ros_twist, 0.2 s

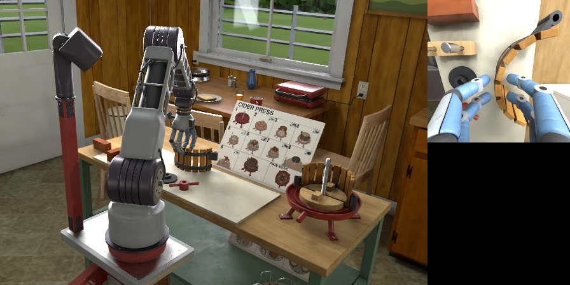R 812 319 104, 0 0 -100, 100 0 0, 28, tips 18 -22 147, 18 22 147, -18 22 146, -18 -22 147. Base. Camera -370 -794 759, 73 59 -36, 64 -77 4

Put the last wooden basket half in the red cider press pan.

twist: {linear: {x: 0.001, y: 0.000, z: -0.021}, angular: {x: 0.00, y: 0.00, z: 0.00}}
gripper: {position: 0.028}
thumb: {thumb_x: 0.000, thumb_y: 0.000, thumb_z: 0.000}
index: {index_x: 0.000, index_y: 0.000, index_z: 0.000}
middle: {middle_x: 0.000, middle_y: 0.000, middle_z: 0.000}
ring: {ring_x: 0.000, ring_y: 0.000, ring_z: 0.000}
cmd_vel: {linear: {x: 0.000, y: 0.000}, angular: {z: 0.00}}
